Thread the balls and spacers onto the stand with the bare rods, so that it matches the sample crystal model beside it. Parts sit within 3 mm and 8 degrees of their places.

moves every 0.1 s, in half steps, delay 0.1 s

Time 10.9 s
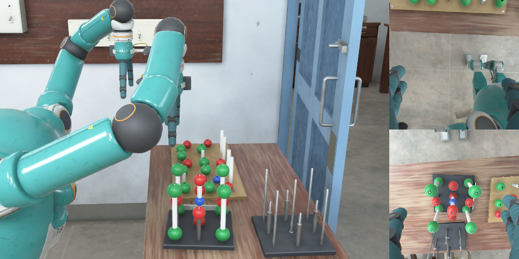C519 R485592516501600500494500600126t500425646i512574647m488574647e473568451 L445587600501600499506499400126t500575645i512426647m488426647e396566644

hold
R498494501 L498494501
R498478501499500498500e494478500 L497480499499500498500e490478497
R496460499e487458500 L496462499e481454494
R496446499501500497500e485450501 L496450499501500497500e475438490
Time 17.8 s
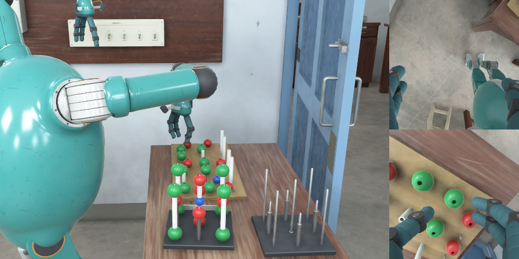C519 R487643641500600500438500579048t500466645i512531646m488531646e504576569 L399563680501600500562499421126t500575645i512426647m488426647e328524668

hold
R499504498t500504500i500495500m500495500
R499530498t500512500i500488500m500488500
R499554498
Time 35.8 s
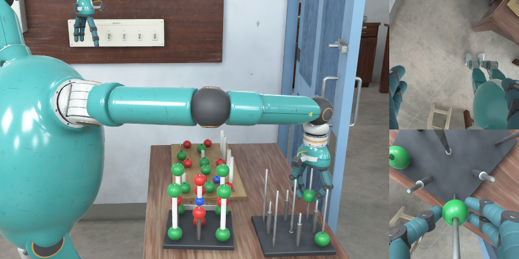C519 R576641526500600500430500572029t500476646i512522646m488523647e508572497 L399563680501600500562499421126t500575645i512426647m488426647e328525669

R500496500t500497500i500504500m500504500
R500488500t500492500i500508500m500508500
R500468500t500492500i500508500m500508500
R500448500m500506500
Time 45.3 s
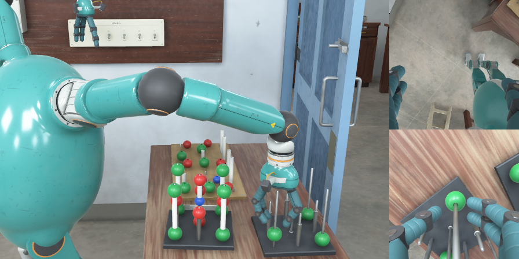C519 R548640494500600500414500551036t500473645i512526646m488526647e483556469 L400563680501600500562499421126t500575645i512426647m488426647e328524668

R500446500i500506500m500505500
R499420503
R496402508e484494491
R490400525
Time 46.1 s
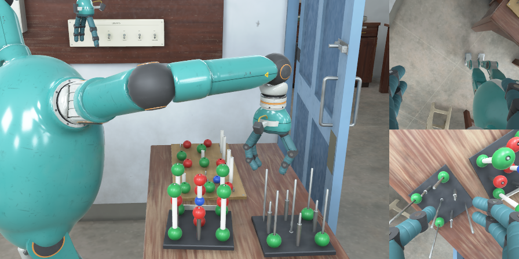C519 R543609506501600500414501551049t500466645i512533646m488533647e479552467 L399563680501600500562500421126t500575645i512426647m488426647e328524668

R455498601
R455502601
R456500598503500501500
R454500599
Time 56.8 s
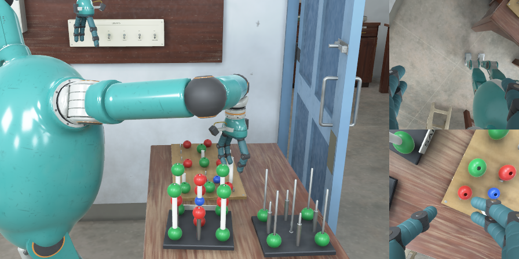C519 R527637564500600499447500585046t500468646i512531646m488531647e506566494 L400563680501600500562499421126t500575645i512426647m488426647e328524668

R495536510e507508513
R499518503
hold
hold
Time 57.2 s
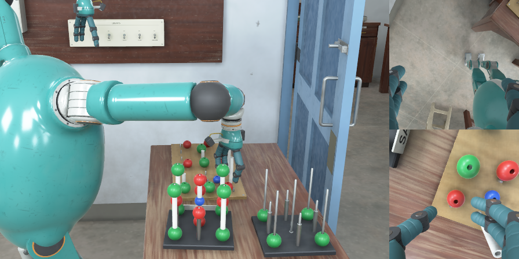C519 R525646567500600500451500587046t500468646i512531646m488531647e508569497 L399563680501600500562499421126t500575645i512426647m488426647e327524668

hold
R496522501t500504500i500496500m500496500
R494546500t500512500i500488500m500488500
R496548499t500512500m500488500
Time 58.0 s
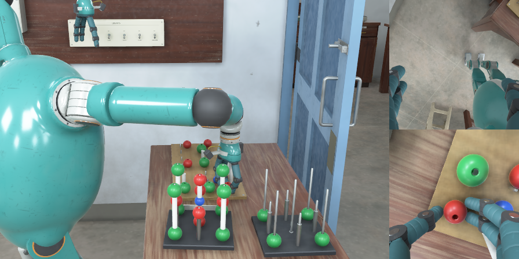C519 R524656567500600499451500587029t500477645i512523646m488522647e509573498 L400563680501600500562499421126t500575645i512426647m488426647e328524668

Rt500508498i500494499m500493498
Rt500509497i500493498m500492498
hold
hold
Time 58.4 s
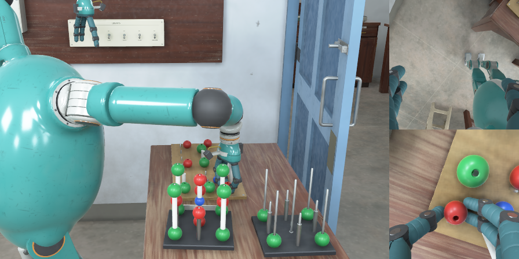C519 R524656567500600500451500587024t500480645i512520646m488521647e509573498 L400563680501600500562499421126t500575645i512426647m488426647e328524668

R500496500
R500476500
R502448499
R509422488500498500500
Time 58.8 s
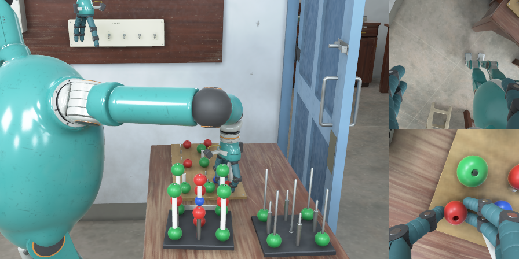C519 R524654567500600500451500587024t500480645i512520646m488520647e509572498 L400563680501600500562499421126t500575645i512426647m488426647e328524668

R515408478500496500500
R525408462500494500500
R533414448500492500500
R541426437500488500500
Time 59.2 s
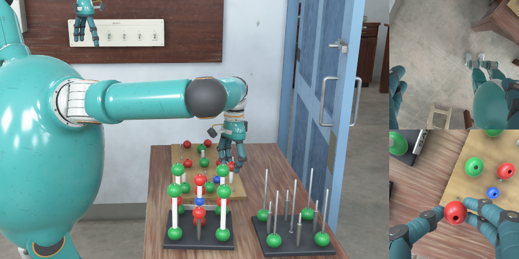C519 R528635562500600500448500585024t500480645i512520646m488520647e505565492 L399563680501600500562499421126t500575645i512426647m488426647e328524668

R547438430498488501500
R552446424498488501500
R552452420500486500500
R554462417500484500500
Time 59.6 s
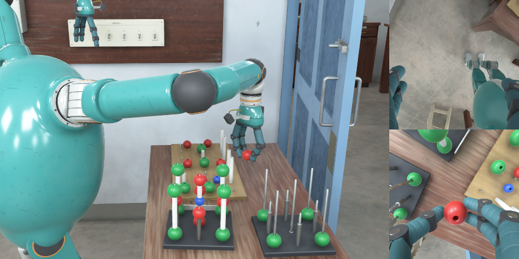C519 R538620547500600500441500580024t500480645i512520646m488520647e498559484 L399563680501600500562499421126t500575645i512426647m488426647e328524668

R557470414498484501500
R558480412498486501500
R558488412500486500500
R554494417499486498500
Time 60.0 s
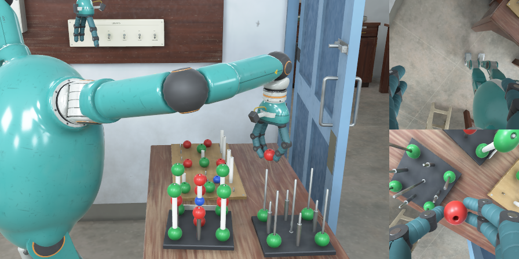C519 R550613528499600500432500573024t500480645i512520646m488520647e494558479 L399563680501600500562499421126t500575645i512426647m488426647e328524668

R547498424497486499500
R535498443497490499500
R523500464499494498500
R513500483499496498500
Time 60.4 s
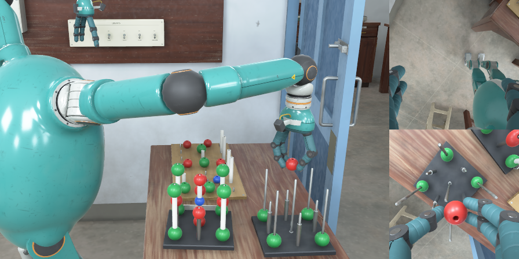C519 R561612512499600500425500566024t500480645i512520646m488520647e494559479 L400563680501600500562499421126t500575645i512426647m488426647e328524668

hold
hold
hold
R501514502e499496503
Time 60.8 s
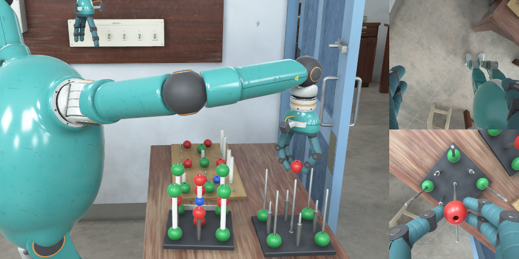C519 R562612510500600500424500565024t500480645i512520646m488520647e495559479 L399563680501600500562499421126t500575645i512426647m488426647e328524668

R501528502
R498530501
R497528499
R500528500
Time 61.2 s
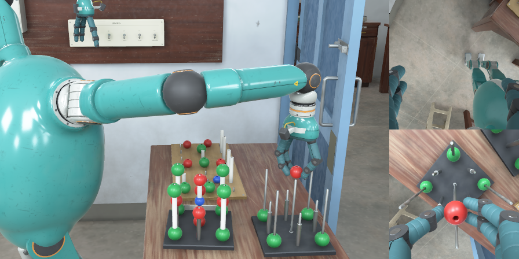C519 R562617510500600500424500565024t500480645i512520646m488520647e494559479 L400563680501600500562499421126t500575645i512426647m488426647e328524668

R500532500
R500546500
R500560500
R500568500
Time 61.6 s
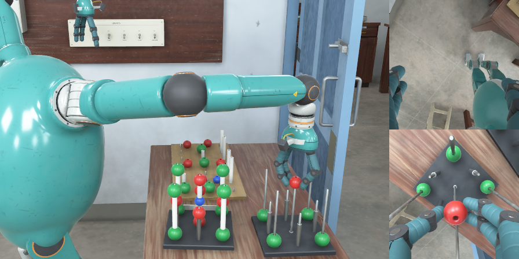C519 R562625510500600500424500565024t500479645i512520646m488520647e495560479 L399563680501600500562499421126t500575645i512426647m488426647e328524668

R500566500
R500552500
R498534501
R498516501
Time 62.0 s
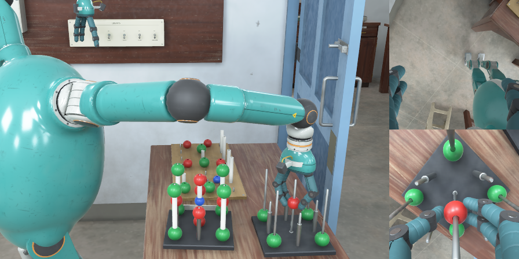C519 R562639510500600500424500565023t500480645i512520646m488520647e496564479 L400563680501600500562499421126t500575645i512426647m488426647e328524668

R500504500
hold
hold
R500502500t500504499i500497500m500497499
R500504500t500501500i500499500m500499500
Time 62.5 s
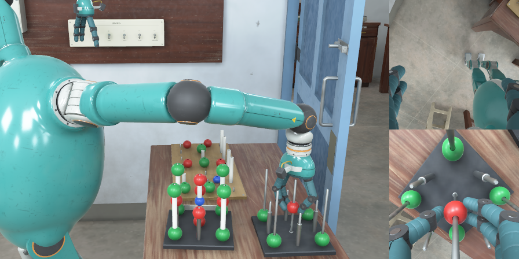C519 R562641510500600500424500565023t500479645i512520646m488520647e497564480 L399563680501600500562499421126t500575645i512426647m488426647e328524668

Rt500498500i500501500m500502500
Rt500497500i500503500m500503500
R500496500t500496500i500504500m500504500
R500488500t500496500i500505500m500504500
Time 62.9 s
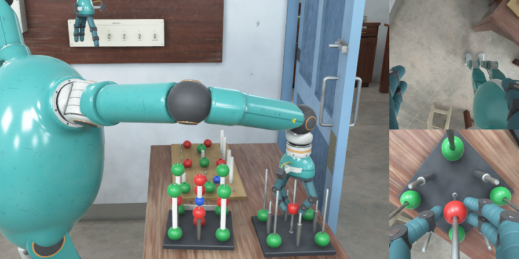C519 R562641510500600500424500565027t500477645i512521646m488522647e497564480 L400563680501600500562499421126t500575645i512426647m488426647e328524668

R500468500i500503500m500504500
R500448500i500502500
R500424500t500499500m500501500
R497408503i500501500
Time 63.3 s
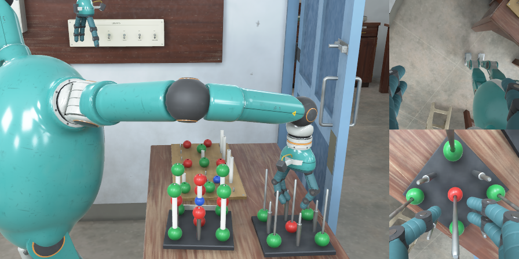C519 R562634510500600500424500565035t500473646i512525646m488526647e496563479 L400563680501600500562499421126t500575645i512426647m488426647e328524668

R484402516
R471412532
R453434548
R437458562501500502500
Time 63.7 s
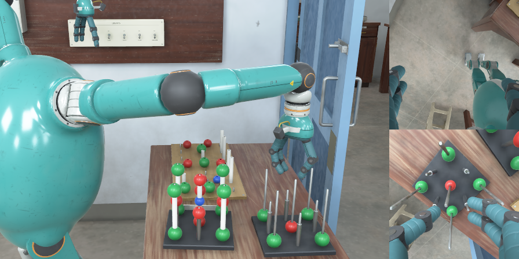C519 R559614513501600500424501565036t500473646i512526647m488526647e493558478 L399563680501600500562500421126t500575645i512426647m488426647e328524668

R429482570
R428496572
R427504575
R426508573
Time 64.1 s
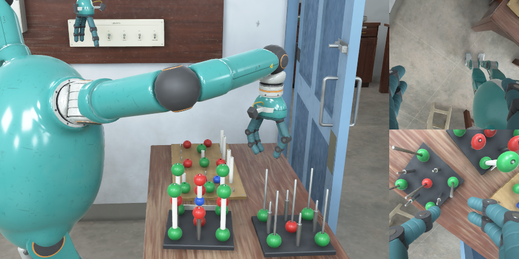C519 R544609528501600499424501565036t500473646i512526647m488526647e491556476 L399563680501600500562500421126t500575645i512426647m488426647e328524668

R428516572
R430524571e512498515
R431534569
R432540566
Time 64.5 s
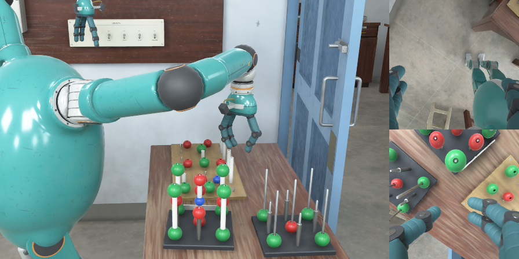C519 R527612544500600499424501565036t500473646i512526647m488526647e493556478 L400563680501600500562500421126t500575645i512426647m488426647e328524668

R435552563
R437556561
R438560560
R440562559
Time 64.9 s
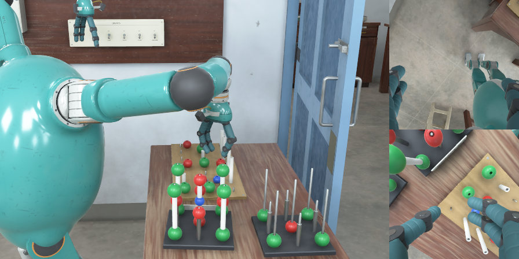C519 R513623558500600499424501565036t500473646i512526647m488526647e499559485 L399563680501600500562500421126t500575645i512426647m488426647e328524668

R440562557
R440562557e537528561
R445558555
R452550549
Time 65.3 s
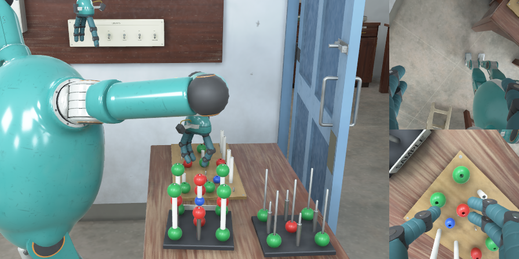C519 R499637570500600499424501565036t500473646i512526647m488526647e508565498 L400563680501600500562500421126t500575645i512426647m488426647e328524668

R463538534
R476524521
R487512511
hold
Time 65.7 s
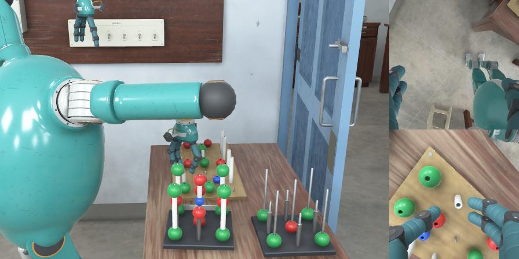C519 R491645579500600499424501565036t500473646i512526647m488526647e512572509 L400563680501600500562500421126t500575645i512426647m488426647e328524668

hold
hold
R502508499t500505500i500495500m500494500
R504516499
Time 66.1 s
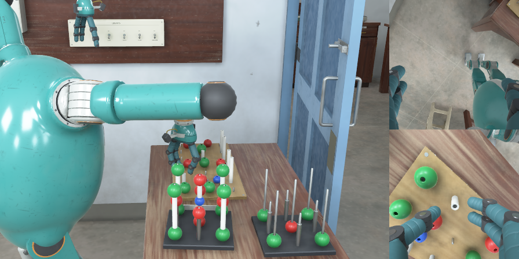C519 R491646579500600500424500565036t500473646i512526647m488526647e512572510 L399563680501600500562499421126t500575645i512426647m488426647e328524668

R503520501t500505500i500495500m500494500
R503518501t500505500i500495500m500494500
R502516499t500505500i500495500m500494500
R502514499t500505500i500495500m500494500
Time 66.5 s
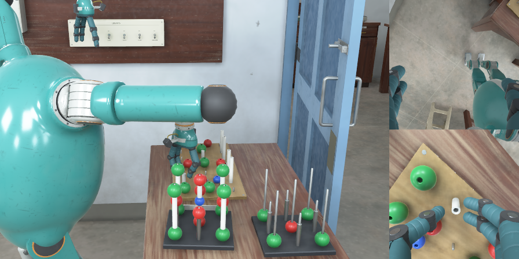C519 R491650579500600500424500565023t500479646i512520647m488519647e513574510 L400563680501600500562499421126t500575645i512426647m488426647e328524668

R500510500t500505500i500495500m500494500
R500508500t500505500i500495500m500494500
Rt500505500i500495500m500494500
R500502500t500505500i500495500m500494500
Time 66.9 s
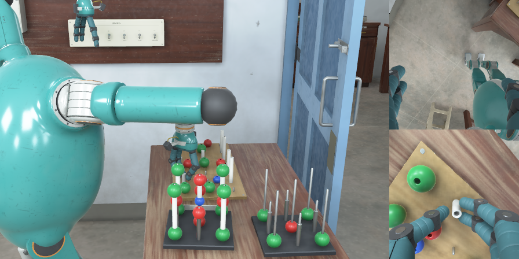C519 R491652579500600500424500565011t500485646i512514647m488512647e513575510 L399563680501600500562499421126t500575645i512426647m488426647e328524668

Rt500505500i500495500m500494500
Rt500505500i500495500m500494500
Rt500501500i500495500
Rt500503498i500498499m500497498
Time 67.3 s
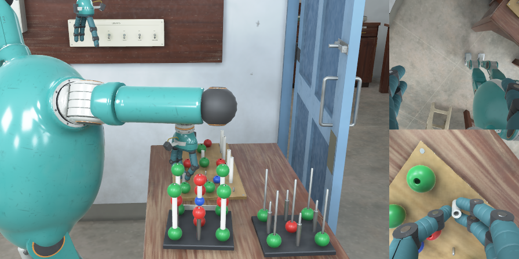C519 R491652579500600500424500565002t500489646i512510647m488507648e513576510 L399563680501600500562499421126t500575645i512426647m488426647e328524668

Rt500506496i500496497m500496497
R500498500t500508496i500496497
R500478500i500494498
R503454497t500504499i500495499m500499500
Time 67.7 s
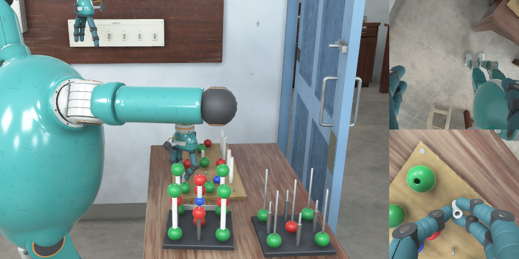C519 R491652579500600500424500565000t500491644i512510646m488505646e513576510 L400563680501600500562499421126t500575645i512426647m488426647e328524668

R519438481
R538432463i500494497
R553438447500502500500i500494497
R562446440
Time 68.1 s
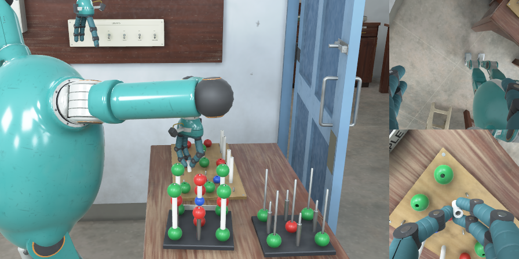C519 R497638573500600500424500565000t500491645i512510647m488504646e510568503 L399563680501600500562499421126t500575645i512426647m488426647e328524668

R565448437500502500500
R565448437500502500500
R565450437500504500500
R565450437
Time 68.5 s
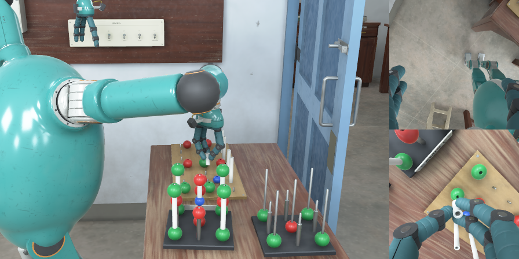C519 R511627560500600501425500567000t500491645i512510646m488505646e501561487 L399563680501600500562499421126t500575645i512426647m488426647e328524668

R565450437
R563450438498502501500
R563450438
R565452439499502498500
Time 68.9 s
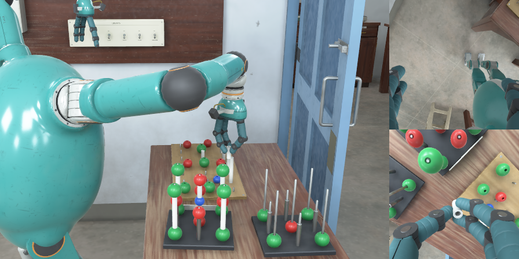C519 R525615546499600500427499568000t500491645i512510646m488505646e494557479 L399563680501600500562499421126t500575645i512426647m488426647e328524668

R567456436499504498500
R566460434
R567468432i500494498
R571476430497502499500t500505498
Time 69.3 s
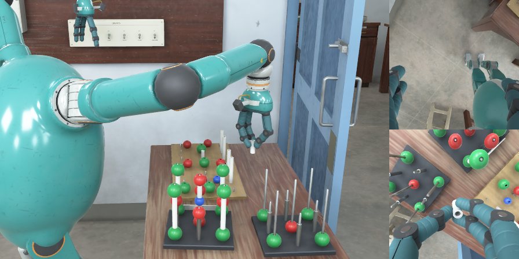C519 R540606532500600501428499569000t500491645i512510646m488505646e491555476 L399563680501600500562499421126t500575645i512426647m488426647e328524668

R573486430497504499500i500493498m500498500
R571496430i500493497
R564510435499502498500
R555522445499502498500t500505498m500499499e514504514
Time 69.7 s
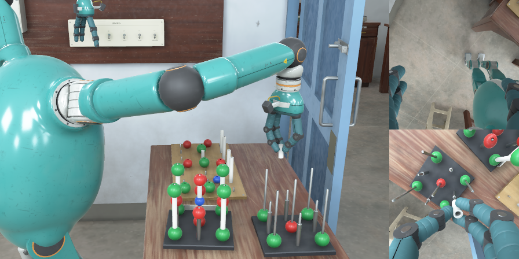C519 R556603516499600500429499570000t500491645i512510647m488504647e493556478 L400563680501600500562499421126t500575645i512426647m488426647e328524668

R536528464
R517524483i500495498m500496498
R506518494i500496498m500497498
Rt500503499i500497499m500498499
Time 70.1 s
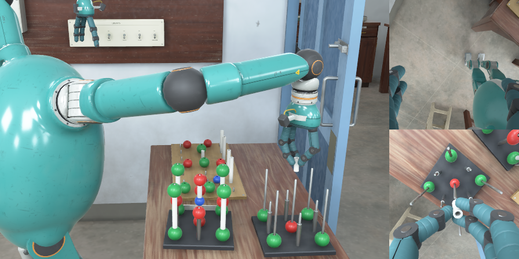C519 R563609509500600500430500571000t500491645i512510646m488504646e495558480 L400563680501600500562499421126t500575645i512426647m488426647e328524668

Ri500496499
Rm500501500
R501502502i500495498
R501512502
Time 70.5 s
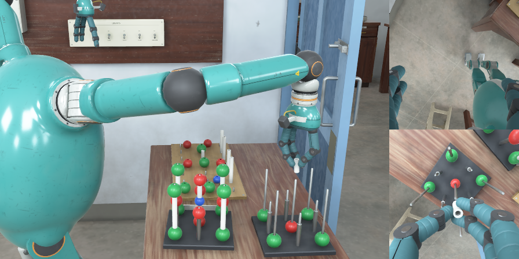C519 R563609510500600500430500571000t500491645i512511647m488503645e495558479 L399563680501600500562499421126t500575645i512426647m488426647e328524668

R500522500
R499526498m500499500
R501528497
R502528499
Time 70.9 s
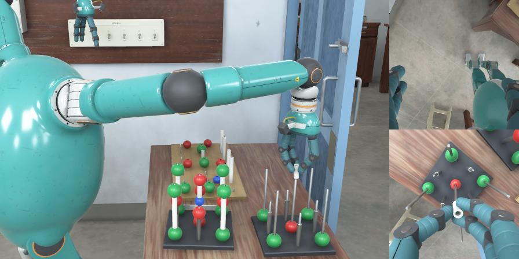C519 R563614510500600500430500571000t500491645i512510647m488503645e495558479 L400563680501600500562499421126t500575645i512426647m488426647e328524668

R500532500
R500542500
R500552500
R500562500
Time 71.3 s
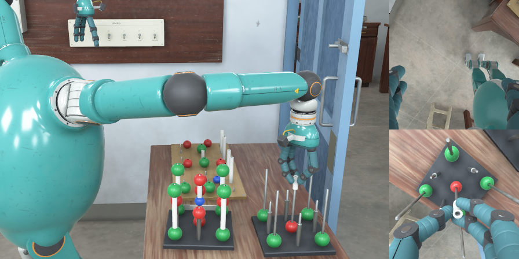C519 R563622510500600500430500571000t500491645i512510647m488503646e495560479 L399563680501600500562499421126t500575645i512426647m488426647e328524668

R500566500
R500562500
R499552498
R499538498
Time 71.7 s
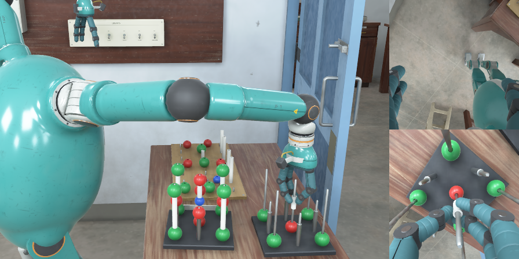C519 R563636510500600500430500571000t500491645i512510646m488503646e496563479 L400563680501600500562499421126t500575645i512426647m488426647e328524668

R500524500
R500512500
hold
hold
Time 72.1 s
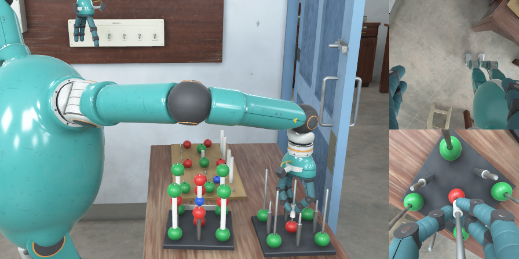C519 R563641510500600500430500571000t500491645i512510646m488503646e497565480 L400563680501600500562499421126t500575645i512426647m488426647e328524668

R500502500i500496499
Rt500498500i500501500m500505501
R500502500t500488500i500510500m500514501
Rt500484500i500514500m500520501
R500496500t500483501i500516500m500519501
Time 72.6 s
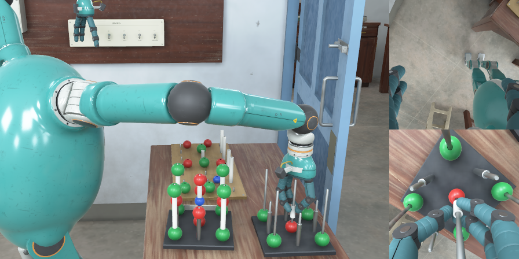C519 R563641510500600500430500571003t500488645i512512647m488506646e497565480 L400563680501600500562499421126t500575645i512426647m488426647e328524668

R500490500t500489500m500516500
R500482500i500506500m500509500
R500474500
R500462500m500501500
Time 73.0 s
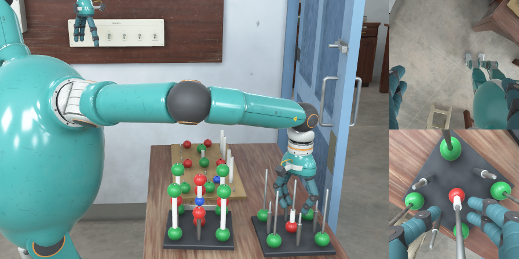C519 R563639510500600500430500571038t500472645i512527647m488526646e497564479 L399563680501600500562499421126t500575645i512426647m488426647e328524668

R500446500
R500422500
R498408505498502501500
R484414527500508500500
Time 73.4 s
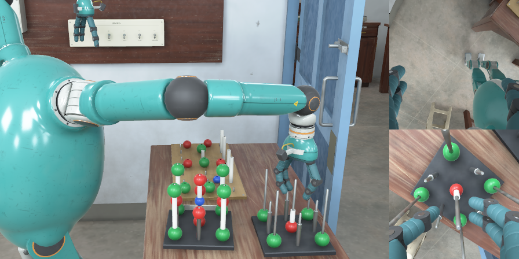C519 R563627510500600500430500571039t500472645i512528647m488528647e495561479 L400563680501600500562500421126t500575645i512426647m488426647e328524668

R469432551501516502500
R457462570501522502500
R449490584500526500500e500490506
R444500588500528500500e506492511
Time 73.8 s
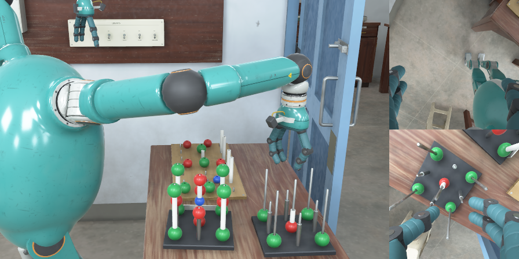C519 R557612519500600500438500578039t500471645i512528647m488528647e494558479 L399563680501600500562500421126t500575645i512426647m488426647e328524668

R445500590500528500500e510496516
R445504590501528502500
R445500590503528501500
R444506588501528502500
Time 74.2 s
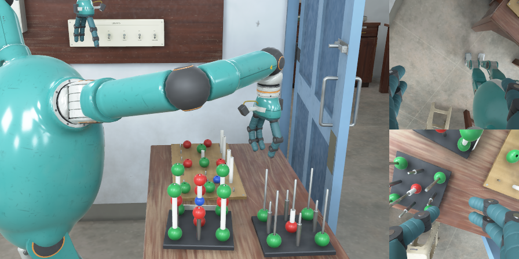C519 R544612539501600499456501590039t500471645i512528647m488528647e496557482 L400563680501600500562500421126t500575645i512426647m488426647e328525669

R444514588501528502500
R446524587503528501500
R449534584502526499500
R451546577500524500500
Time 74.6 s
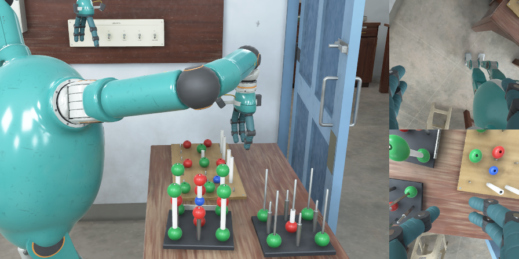C519 R532615558500600500476500597039t500471645i512528647m488528647e502559490 L399563680501600500562500421126t500575645i512426647m488426647e328524668

R453556572501524502500e528518549
R458568566501522502500e526520550
R463576558502518499500e524528549
R473580544502514499500e518534540
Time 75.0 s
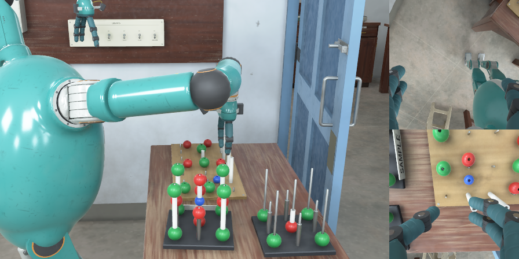C519 R521627574500600499493501600039t500471645i512528647m488528647e509563501 L400563680501600500562500421126t500575645i512426647m488426647e328525669

R482576528500508500500e514534529
R490562514500504500500e509526518
R495542504
R501516502
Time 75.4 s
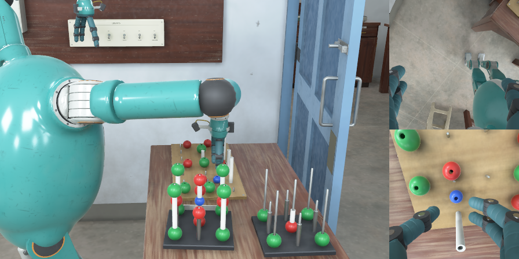C519 R517644581500600499501501600039t500471645i512528647m488528647e512570509 L400563680501600500562500421126t500575645i512426647m488426647e328525669

R499508498
hold
R500500500
R500504500t500504500i500496500m500496500
